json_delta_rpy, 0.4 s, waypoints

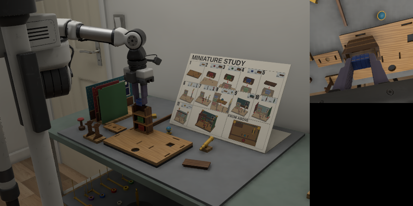R 594 33 153, 0 0 -100, 1 -100 0, 31. Base. Camera -173 -848 543, 65 68 -33, 71 -70 -7

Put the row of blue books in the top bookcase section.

{"arm": {"position": {"x": -0.1, "y": -0.2, "z": -23.5}, "rotation": {"roll": 0.0, "pitch": -0.3, "yaw": -0.1}, "grip": 0.00}, "base": {"forward": 0.0, "left": -0.1, "turn_left": 0.0}}
